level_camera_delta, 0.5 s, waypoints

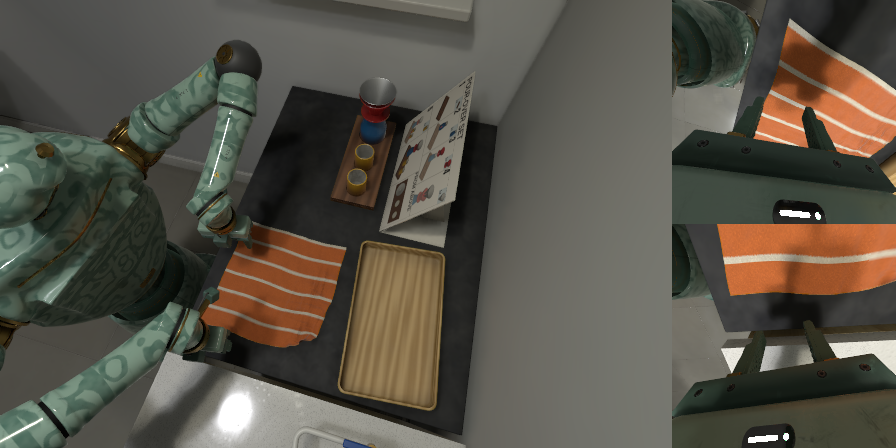R -293 855 107, 1 100 -1, 100 -1 -10, 54. L -270 853 356, -1 100 0, 100 1 -9, 54. Base. Camera 925, -2 90 43, 100 2 0

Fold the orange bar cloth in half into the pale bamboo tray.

R500500500500500500501 L500500500500500500500 B549597433
